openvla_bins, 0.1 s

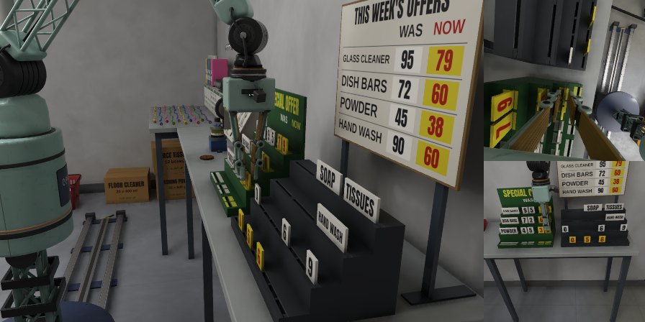R 17 24 1038, 0 96 26, -98 6 -20, 20. Camera 1245, 0 -96 -26

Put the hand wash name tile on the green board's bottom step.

129 121 124 128 128 128 29
